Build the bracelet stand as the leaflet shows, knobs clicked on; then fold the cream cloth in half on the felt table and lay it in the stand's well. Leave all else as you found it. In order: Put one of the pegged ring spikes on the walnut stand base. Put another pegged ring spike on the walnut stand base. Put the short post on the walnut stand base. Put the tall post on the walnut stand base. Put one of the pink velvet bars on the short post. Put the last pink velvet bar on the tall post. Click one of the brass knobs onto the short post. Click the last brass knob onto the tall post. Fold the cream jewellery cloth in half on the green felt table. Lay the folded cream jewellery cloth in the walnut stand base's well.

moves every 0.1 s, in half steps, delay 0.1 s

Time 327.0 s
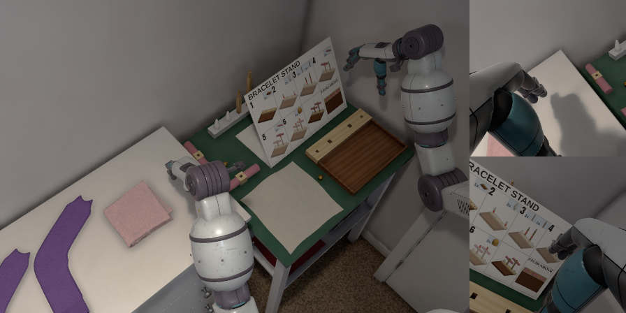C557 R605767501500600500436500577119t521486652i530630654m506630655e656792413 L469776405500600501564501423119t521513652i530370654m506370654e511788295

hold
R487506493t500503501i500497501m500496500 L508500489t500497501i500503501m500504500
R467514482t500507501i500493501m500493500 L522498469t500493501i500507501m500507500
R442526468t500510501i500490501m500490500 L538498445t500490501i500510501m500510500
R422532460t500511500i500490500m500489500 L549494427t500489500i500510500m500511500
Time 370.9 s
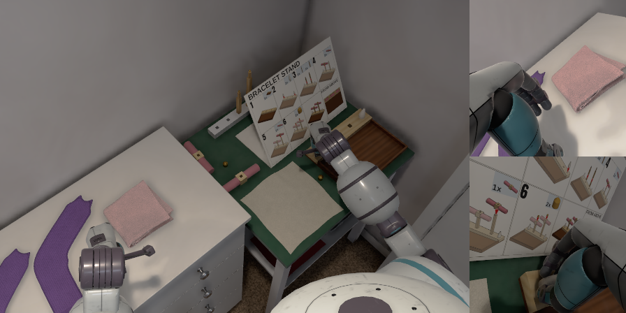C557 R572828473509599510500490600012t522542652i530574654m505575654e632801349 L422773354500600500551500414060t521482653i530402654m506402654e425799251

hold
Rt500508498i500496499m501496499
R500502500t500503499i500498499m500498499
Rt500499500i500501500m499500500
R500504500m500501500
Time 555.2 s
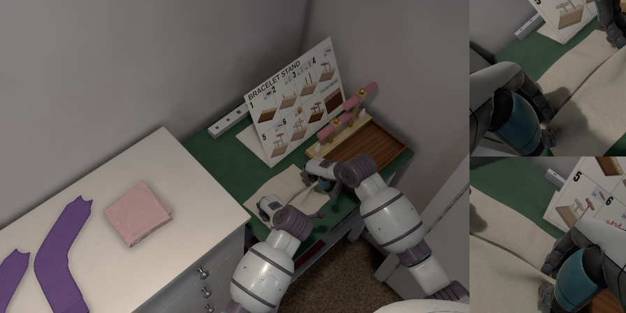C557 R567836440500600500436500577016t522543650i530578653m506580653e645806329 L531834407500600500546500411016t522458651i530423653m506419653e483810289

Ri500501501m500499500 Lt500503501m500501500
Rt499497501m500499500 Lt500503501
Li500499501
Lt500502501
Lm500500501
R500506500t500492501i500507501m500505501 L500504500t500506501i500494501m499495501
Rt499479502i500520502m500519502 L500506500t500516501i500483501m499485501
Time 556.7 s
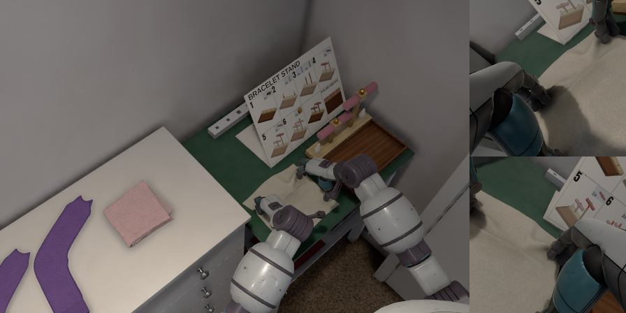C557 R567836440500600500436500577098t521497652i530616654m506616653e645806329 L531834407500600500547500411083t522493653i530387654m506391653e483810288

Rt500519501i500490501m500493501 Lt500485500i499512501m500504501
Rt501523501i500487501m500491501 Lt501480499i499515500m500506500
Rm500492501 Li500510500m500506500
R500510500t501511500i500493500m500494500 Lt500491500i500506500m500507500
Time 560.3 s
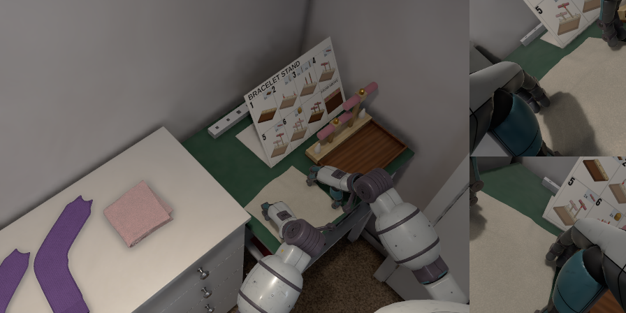C557 R574835432494600507436490576089t522501653i530611655m506611654e655808317 L536833401496600509547509412079t521495653i530395654m506395654e484812282

R508508491t500499500 Lt502503500
L503508497501500501500t502502500
Rt499498500 Lt502501500
Lt502501500
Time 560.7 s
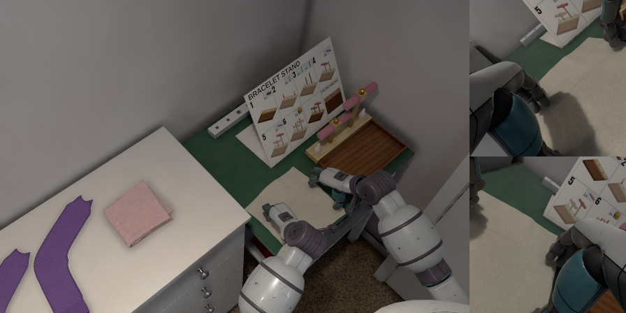C557 R575835431494600507436490576087t522504653i530611655m506611654e656808316 L536833401496600509546510412078t521494653i530395654m506395654e485813282

R500508500 Lt502500500
R500504500500500500500 L503504500500500500500t502499500
R500500500499500499500 L503500500499500499500
R499496504497500497500t499498500 L500496503496500499500t502498500
R497492506496500496500 L497492506494500497500
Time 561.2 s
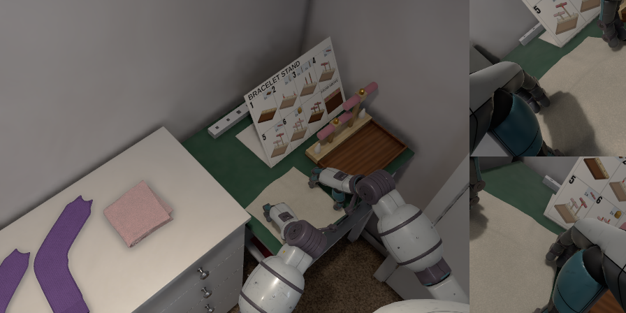C557 R575834431495600506436492577089t521502653i530611655m506611654e656808317 L537833401497600507546508412077t522492653i530395654m506395654e485813283

R496494504496500496500t500502500 L496494504t499497500
hold
Rt500503500
L500502500
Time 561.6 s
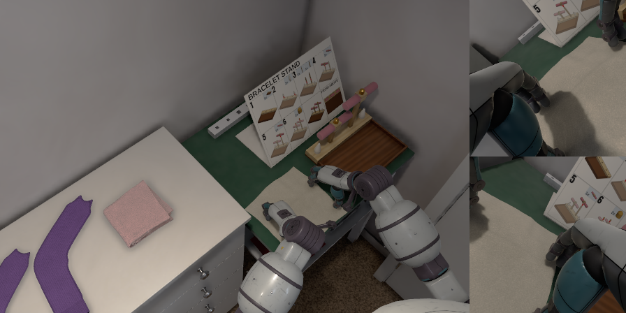C557 R575833431497600504436495577087t521504653i530611655m506611654e655808319 L536832401498600505546506412074t522490653i530395654m506395654e485812284

Rt500501500
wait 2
R500504500
hold
R499504499
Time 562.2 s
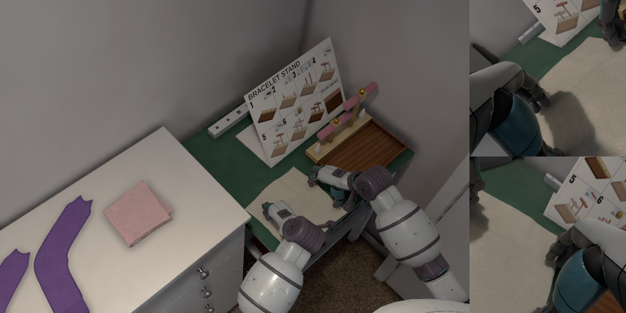C557 R575833431497600504436495577086t521505653i530611655m506611654e655808319 L536832401498600505546506412074t521490653i530395654m506395654e485812284

hold
hold
hold
R497500503t500503500i500498500m500497500 L497500500497500500500t500497500i500503500m500503500
R493500507497500500500t500507500i500495500m500494500 L496500501496500499500t500494500i500505500m500505500
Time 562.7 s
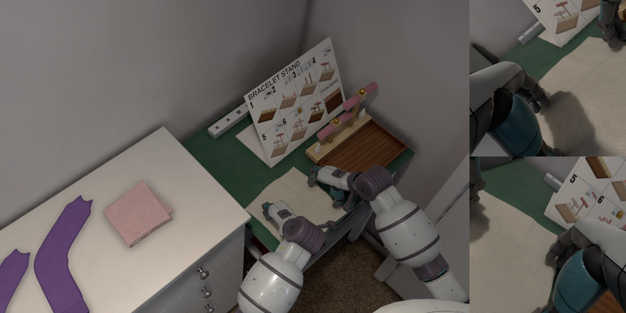C557 R575834431497600504436495577086t521505653i530611655m506611654e654808319 L536832401498600505546506412074t521490653i530395654m506395654e485812284

R489500511496500499500t500510500i500491500m500491500 L493500504i500505500
R486500511496500496500t500510500i500490500m500490500 L492502503496500499500t500495500i500504500m500504500
R486500511496500496500t500504500i500496500m500495500 L492500503494500497500m500501500
R485498513496500496500t500503500i500496500m500496500 L492498503494498497500t499500500
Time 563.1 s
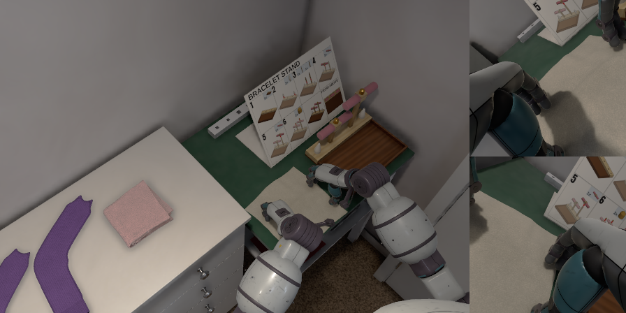C557 R572833433499600502436498577066t521515653i529601655m506601654e651807323 L535832402499600502546503411062t522484653i529401654m506400654e485812285

R486500511494500497500t500501500i500499500m499500500 L492500503496498499500t500499500i500501500m500501500
R487502510t500506500i500495500m500498500 L493504501496500499500t500493500i500505500m500503500
R492504506499500499500t500501500i500499500 L496504501t500499500i500501500m500500501
R496506501t500504500i500497500m500498500 L497506500i500499500m500500501
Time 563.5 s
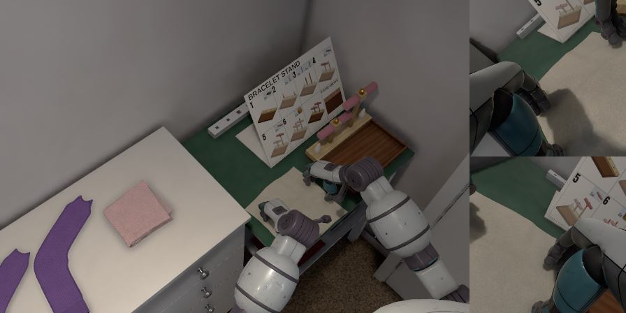C557 R570833435500600499436501577062t521517653i529599655m506600654e649806326 L533832402500600499547500412059t522482653i529403654m506402654e485811286

R499504501t500499500i500501500m500499500
hold
Lm500500499
hold
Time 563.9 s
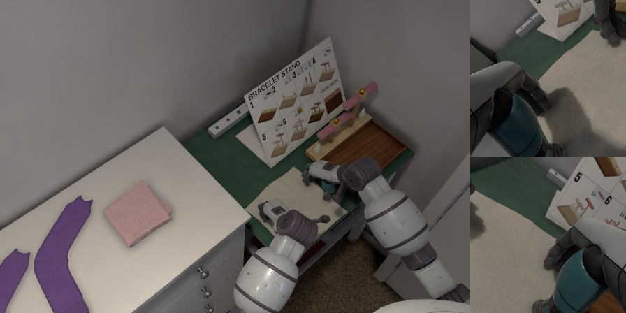C557 R569834436501600499436501577060t521518653i529598655m506598654e648806327 L533833402500600499547499412060t521482653i529402654m506401654e484811286

hold
hold
hold
R500498500
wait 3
R501502499 L500502500
R501512499 L500510500
